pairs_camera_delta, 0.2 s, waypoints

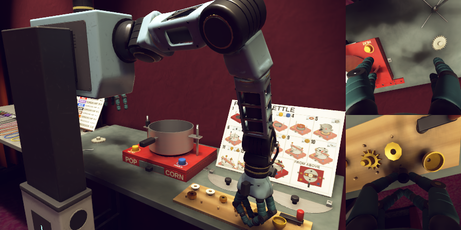R 211 277 672, 0 97 25, 63 19 -75, 15, tips 18 -15 130, 19 16 131, -19 6 127, -19 -6 127. L -273 -47 1207, 1 97 25, -64 -19 75, 112, tips 18 66 131, 19 -66 131, -19 -66 131, -19 66 131. Base. Camera 1301, -1 -97 -25

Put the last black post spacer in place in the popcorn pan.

R: position x=-13 y=-64 z=+27 rotation rx=-0.1 ry=-6.1 rz=-1.5 grip=-15 thumb thumb_x=+0 thumb_y=+10 thumb_z=-4 index index_x=+0 index_y=-16 index_z=-6 middle middle_x=+0 middle_y=-6 middle_z=-3 ring ring_x=+0 ring_y=+6 ring_z=-3 | L: position x=-1 y=+0 z=+0 rotation rx=+0.0 ry=+0.3 rz=-0.1 thumb thumb_x=+0 thumb_y=-1 thumb_z=+1 index index_x=+0 index_y=+0 index_z=+1 middle middle_x=+0 middle_y=+0 middle_z=+1 ring ring_x=+0 ring_y=+0 ring_z=+0 | base forward=+0 left=+0 turn_left=+0.0
